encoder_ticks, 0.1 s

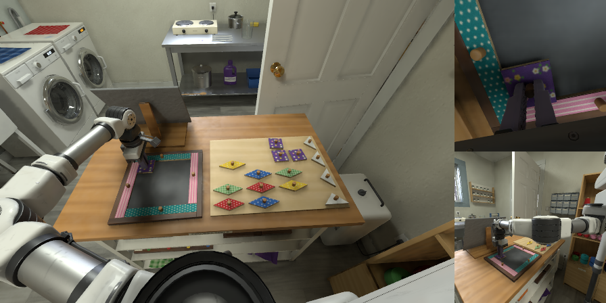R joints -60 91 97 89 89 83 74, 781 157 856, 0 0 -100, -98 20 0, 11. Torso joints 643. Base. Camera 246 -22 1434, 65 -19 -74, -28 -96 0
1362,3081,3154,3056,3061,2987,2884,11,643,0,0,2048

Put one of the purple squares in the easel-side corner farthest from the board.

1367,3076,3158,3046,3064,2984,2890,0,643,0,0,2048
